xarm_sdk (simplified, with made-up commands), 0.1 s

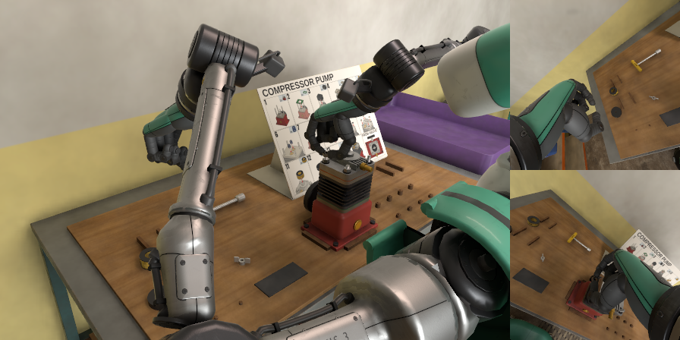R 399 50 234, 2 2 -100, 100 6 2, 2, tips 17 34 106, 18 58 108, 6 44 63, -10 42 56, -22 42 51. L 414 341 284, 0 0 -100, -100 -9 0, 7, tips 18 -31 106, 18 -63 107, 6 -43 74, -10 -40 66, -21 -39 59. Base. Camera -77 614 578, 69 -56 -46, -63 -78 1
right.set_servo_cartesian([398.7, 49.8, 233.6, 178.7, -0.8, 93.6])
right.set_gripper_position(18)
right.move_thumb(17.4, 34.2, 105.7)
right.move_index(18.5, 58.2, 107.7)
right.move_middle(6.5, 44.3, 63.2)
right.move_ring(-10.0, 41.9, 56.1)
right.move_little(-21.6, 41.6, 51.0)
left.set_servo_cartesian([414.4, 341.3, 283.6, -180.0, 0.1, -84.7])
left.set_gripper_position(60)
left.move_thumb(17.6, -31.2, 106.1)
left.move_index(17.8, -62.6, 107.4)
left.move_middle(6.2, -43.4, 74.2)
left.move_ring(-9.9, -40.4, 66.2)
left.move_little(-21.4, -39.4, 59.2)
base.move(0.0, 0.0, 0.0)

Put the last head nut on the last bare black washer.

right.set_servo_cartesian([397.9, -2.4, 248.9, 178.8, -0.7, 88.2])
right.set_gripper_position(0)
right.move_thumb(17.7, 38.8, 103.5)
right.move_index(18.8, 53.3, 105.2)
right.move_middle(6.5, 44.4, 63.2)
right.move_ring(-10.1, 42.0, 55.7)
right.move_little(-21.1, 41.6, 51.0)
left.set_servo_cartesian([414.5, 340.7, 283.6, -180.0, 0.2, -84.7])
left.set_gripper_position(62)
left.move_thumb(17.7, -31.0, 106.1)
left.move_index(17.4, -61.8, 108.0)
left.move_middle(6.1, -43.5, 73.7)
left.move_ring(-10.0, -40.5, 66.2)
left.move_little(-21.1, -39.4, 59.2)
base.move(0.0, -0.2, 0.0)
